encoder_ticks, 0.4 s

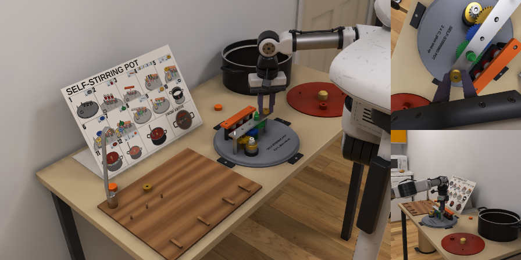R joints 74 108 -84 118 108 -86 80, 652 -91 103, 1 0 -100, 58 81 0, 23. Torso joints 540. Base. Camera -193 831 835, 67 -50 -54, -63 -78 -6
2889,3278,1091,3387,3281,1065,2957,23,540,0,0,2048

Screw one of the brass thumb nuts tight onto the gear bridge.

2887,3272,1092,3384,3281,1060,3363,15,541,0,0,2048
